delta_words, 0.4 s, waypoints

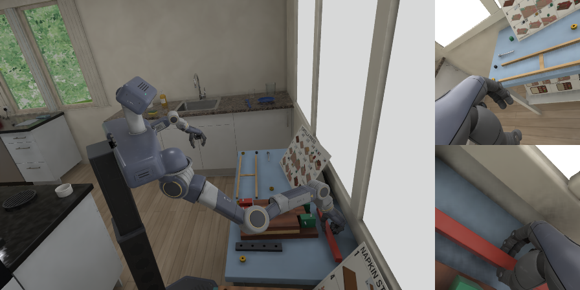R 374 849 790, -25 97 3, 96 25 -12, 19, tips 15 30 124, 24 64 126, 6 64 125, -10 40 60, -21 40 55. L -205 643 1369, 0 100 0, -94 0 -34, 42, tips 15 -18 124, 24 -75 125, 7 -76 125, -10 -40 66, -22 -39 59. Base. Camera 887, -6 43 90, 99 13 0

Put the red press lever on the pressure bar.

R up 16 tipleft 1 close 15t504528489i498484495m499486494r500501497l500501498 L down 1t500500500i500500500m500500500r500499499l500500499 B500500501
